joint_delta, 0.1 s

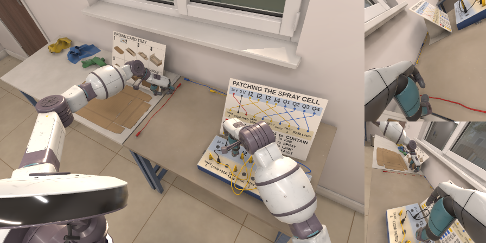R joints 73 40 -39 120 60 -79 14, 664 -67 229, 1 10 -100, 71 70 8, 49, tips 21 10 154, 21 105 155, 9 55 93. L joints 100 53 -83 62 111 -49 -60, 882 458 70, 11 9 -99, -60 80 0, 10, tips 24 -37 133, 26 -80 136, 9 -54 93. Torso joints 422. Base. Camera 165 -299 1084, 46 43 -78, 54 -83 -14

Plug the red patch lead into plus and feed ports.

R500500500500500500500499t500500500i500500500m500500500 L498499501498500502499501t500500501i500500500m499500500 B500500500
